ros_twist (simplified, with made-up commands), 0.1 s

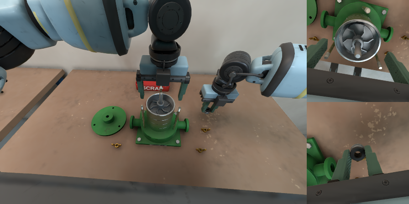R 493 -213 89, 0 0 -100, 0 -100 0, 27. L 439 -5 221, 0 0 -100, 0 -100 0, 110. Base. Camera 192 4 482, 64 4 -77, 6 -100 0

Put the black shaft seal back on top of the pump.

right_twist: {linear: {x: -0.037, y: 0.115, z: 0.126}, angular: {x: 0.00, y: 0.00, z: 0.00}}
right_gripper: {position: 0.013}
left_twist: {linear: {x: 0.006, y: 0.052, z: 0.097}, angular: {x: 0.00, y: 0.00, z: 0.00}}
left_gripper: {position: 0.110}
cmd_vel: {linear: {x: 0.000, y: 0.000}, angular: {z: 0.00}}
